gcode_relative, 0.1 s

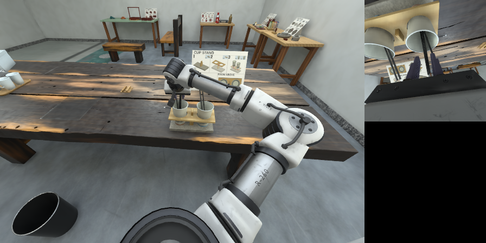R 810 -124 202, 57 -16 -81, 28 96 0, 27. Base. Camera 251 -18 564, 71 -15 -68, -21 -98 0

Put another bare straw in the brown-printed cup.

G91 G1 X-3.6 Y0.8 Z6.1 A-0.2 B-0.7 C0.0 S26.8
